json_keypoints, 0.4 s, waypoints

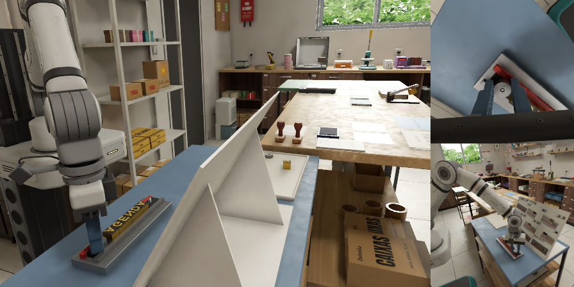R 550 -290 42, 0 0 -100, -79 61 0, 24. Base. Camera 956 -589 364, -45 83 -31, 88 47 -3
{"arm": {"points": [550.5, -290.1, 161.9, 567.8, -303.5, 41.8, 532.5, -276.4, 42.0]}, "base": [0.0, 0.0, 0.000]}

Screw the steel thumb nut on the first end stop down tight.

{"arm": {"points": [550.4, -290.2, 163.9, 573.7, -308.0, 43.8, 526.6, -271.8, 44.0]}, "base": [0.2, 0.0, 0.000]}
